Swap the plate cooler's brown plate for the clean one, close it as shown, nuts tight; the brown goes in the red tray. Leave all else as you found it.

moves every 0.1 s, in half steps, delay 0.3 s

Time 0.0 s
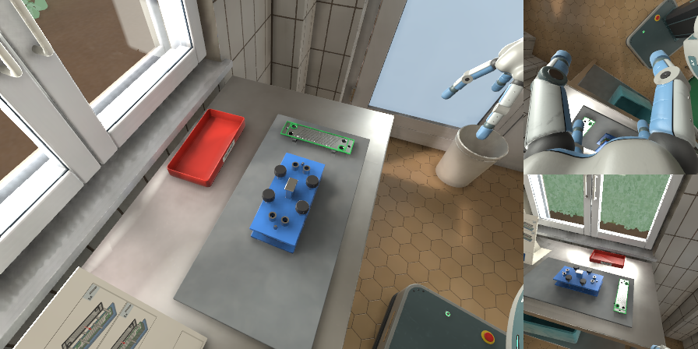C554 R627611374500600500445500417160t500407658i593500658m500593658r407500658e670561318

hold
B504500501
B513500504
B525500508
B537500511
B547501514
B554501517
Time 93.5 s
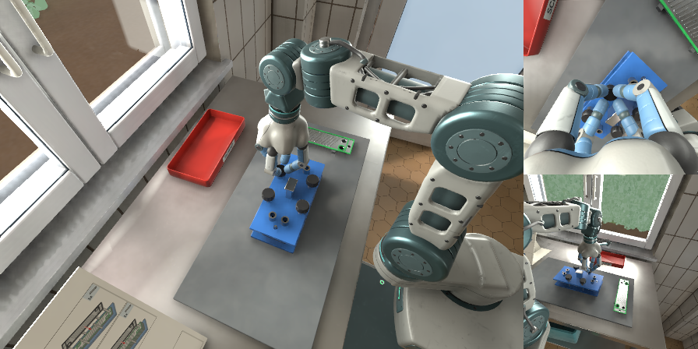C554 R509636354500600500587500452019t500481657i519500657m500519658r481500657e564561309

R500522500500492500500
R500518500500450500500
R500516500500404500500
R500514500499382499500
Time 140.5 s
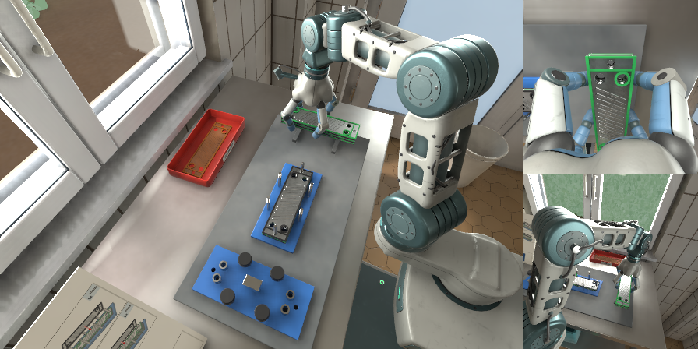C554 R530644400500600500593500537083t500449656i551500657m500551657r449500657e564565338

hold
hold
hold
hold
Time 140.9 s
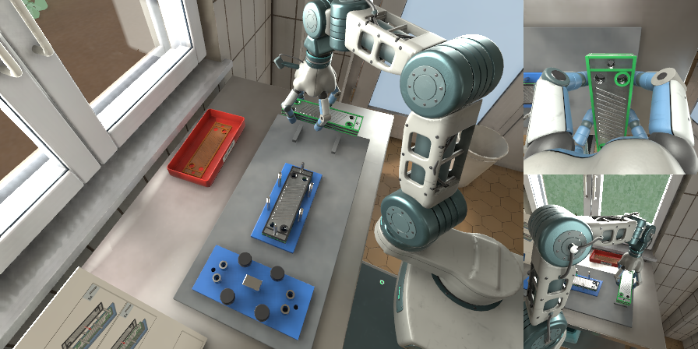C554 R530638400500600500593500537083t500449656i551500657m500551657r449500657e565565337

R498496493500496500500
R494498483499490499500
R491496469500480497500
R488498458500472497500
R485498449500466500500
R483498445499464499500
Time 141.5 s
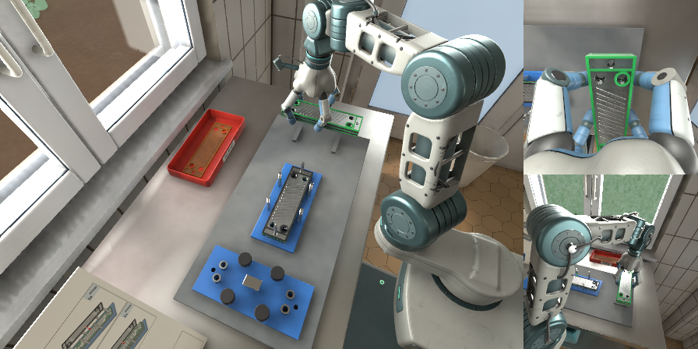C554 R530638399500600500591500541083t500449656i551500657m500551657r449500657e565564336

R483496445499464499500
R483496445499464499500
R483496445499464499500
R483496445499464499500
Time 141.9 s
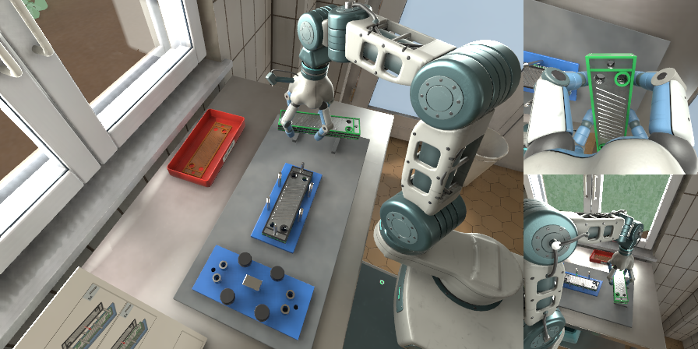C554 R526638387500600500577500564083t500449656i551500657m500551657r449500657e567562327

R483498445499464499500
R483498445500464497500
R483496445501464499500
R483496445500464500500
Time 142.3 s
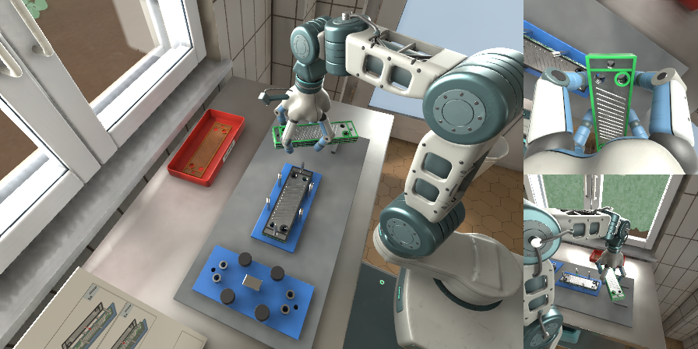C554 R523638377500600500559500580083t500449656i551500657m500551657r449500657e568561322

R485498447499464499500
R483498448499464499500
R483498445499464499500
R483496445500464500500
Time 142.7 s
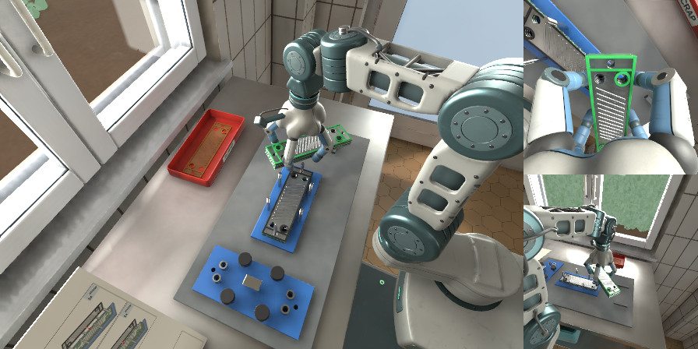C554 R519638365500600500535500594083t500449656i551500657m500551657r449500657e570561315

R483496445501464499500
R482496447501464499500
R483498445500464500500
R485498447500464500500t500522495i464501488
